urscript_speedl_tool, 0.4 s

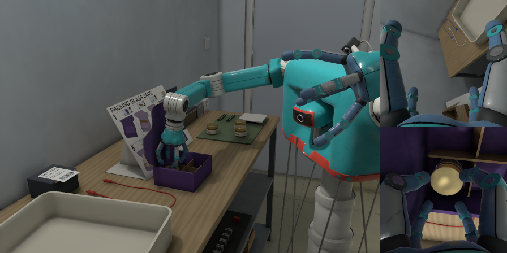R -84 502 1110, -14 99 5, 36 10 -93, 54, tips 0 -33 123, 37 0 123, 0 34 123, -33 0 124. L 179 137 528, -92 37 12, 25 32 91, 126, tips 0 73 123, 73 0 123, 0 -73 123, -73 0 123. Base. Camera 584, -1 32 95, 100 3 0

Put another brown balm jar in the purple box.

speedl(in_tool([0.073, -0.085, -0.163, 0.00, 0.00, 0.00]), a=5) # right
rq_move(145) # right
set_thumb([0.000, -0.004, 0.000]) # right
set_index([-0.002, 0.000, -0.002]) # right
set_middle([0.000, 0.000, 0.000]) # right
set_ring([0.000, 0.000, 0.000]) # right
speedl(in_tool([0.000, 0.000, 0.000, 0.00, 0.00, 0.00]), a=5) # left
rq_move(0) # left
set_thumb([0.000, 0.000, 0.000]) # left
set_index([0.000, 0.000, 0.000]) # left
set_middle([0.000, 0.000, 0.000]) # left
set_ring([0.000, 0.000, 0.000]) # left
set_base([0.000, 0.000, 0.000])
